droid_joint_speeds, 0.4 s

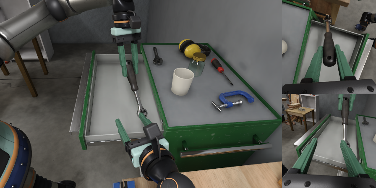R joints 53 12 -37 78 -73 78 -60, 459 77 1065, -24 94 -25, 97 25 0, 58. L joints 112 54 -90 91 -68 93 -28, 471 239 1119, 10 -27 -96, -93 -37 1, 29. Torso joints 348. Camera 423 -230 1430, 14 74 -65, 99 -13 6

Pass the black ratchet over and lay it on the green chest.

[-0.13, 0.42, 0.28, 0.19, 0.27, 0.31, -0.03, 0.18, -0.14, -0.43, -0.05, -0.72, -0.21, -0.29, 0.28, 1.00, -0.001]
